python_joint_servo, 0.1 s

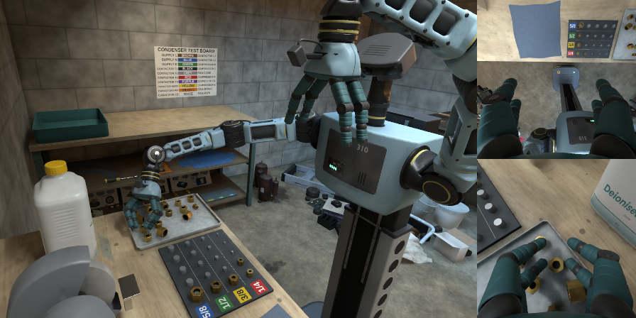R joints 76 43 -80 49 -64 59 -150, 674 -288 41, 38 52 -77, 80 -59 0, 29, tips 19 -22 131, 19 24 131, -19 22 131, -19 -23 131. L joints 156 15 -132 60 -30 111 -59, 443 158 452, 0 0 -100, 0 -100 0, 112, tips 19 66 131, 19 -66 131, -19 -66 131, -19 66 131. Torso joints 713. Base. Camera 819 489 581, -49 -78 -38, -86 52 5
right.servo_j([1.321, 0.746, -1.398, 0.848, -1.114, 1.027, -2.615])
right.gripper.move(0.029)
right.move_thumb(0.019, -0.022, 0.131)
right.move_index(0.019, 0.024, 0.131)
right.move_middle(-0.019, 0.022, 0.131)
right.move_ring(-0.019, -0.023, 0.131)
left.servo_j([2.723, 0.268, -2.309, 1.041, -0.521, 1.942, -1.027])
left.gripper.move(0.112)
left.move_thumb(0.019, 0.066, 0.131)
left.move_index(0.019, -0.066, 0.131)
left.move_middle(-0.019, -0.066, 0.131)
left.move_ring(-0.019, 0.066, 0.131)
torso.move(0.713)
base.move(0.000, 0.000, 0.000)

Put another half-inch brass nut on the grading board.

right.servo_j([1.310, 0.748, -1.397, 0.853, -1.114, 1.016, -2.617])
right.gripper.move(0.022)
right.move_thumb(0.019, -0.018, 0.131)
right.move_index(0.019, 0.020, 0.131)
right.move_middle(-0.019, 0.018, 0.131)
right.move_ring(-0.019, -0.019, 0.131)
left.servo_j([2.724, 0.268, -2.309, 1.042, -0.521, 1.942, -1.027])
